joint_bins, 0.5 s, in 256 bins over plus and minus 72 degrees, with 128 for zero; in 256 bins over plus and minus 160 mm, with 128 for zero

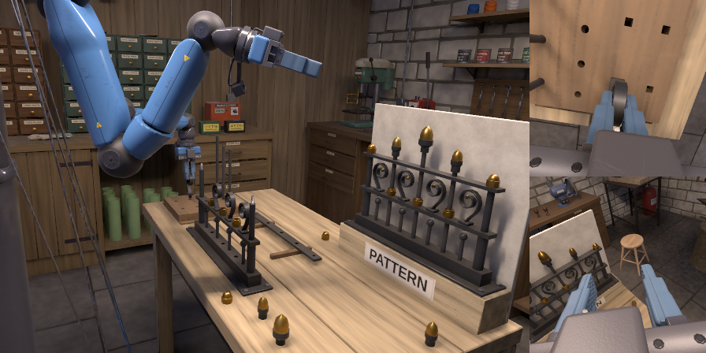R joints 34 9 141 0 -77 0, 492 -496 576, 79 -54 -29, -56 -83 0, 54. L joints 28 25 60 9 -89 -118, 522 412 133, 0 -17 -99, -100 0 0, 14. Torso joints 831. Base. Camera 27 -1182 573, 45 85 -25, 89 -46 3

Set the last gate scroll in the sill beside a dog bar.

128 128 128 128 128 128 146 110 122 159 130 105 149 0 128 128 128 128
